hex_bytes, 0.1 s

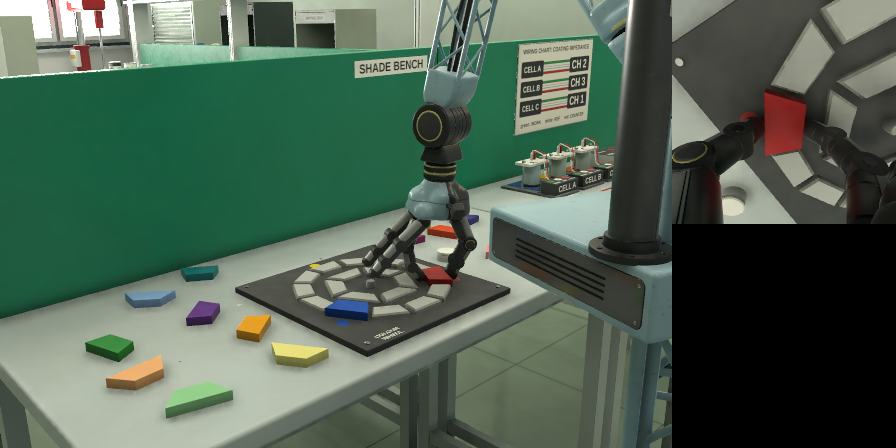R 179 470 1264, -3 100 0, -98 -3 -18, 40, tips 0 -32 177, 30 125 157, 0 31 180, -30 125 157. Base. Camera 496, -1 29 96, 100 3 0

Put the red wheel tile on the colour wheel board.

8008007FB800800800BC3800800800800800800800800800800800800800800800
